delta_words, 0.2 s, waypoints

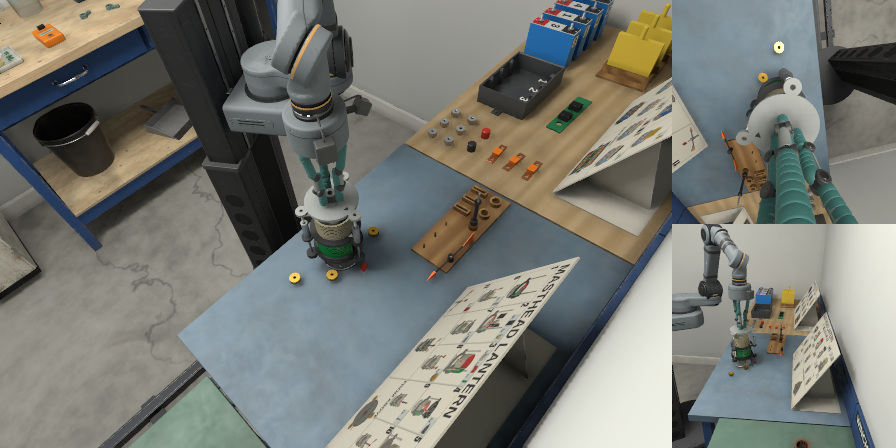R -85 619 559, 0 100 1, -97 0 26, 20. Base. Camera 1667, -9 78 61, 99 12 0

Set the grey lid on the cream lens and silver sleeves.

R down 1 close 5 B500500500
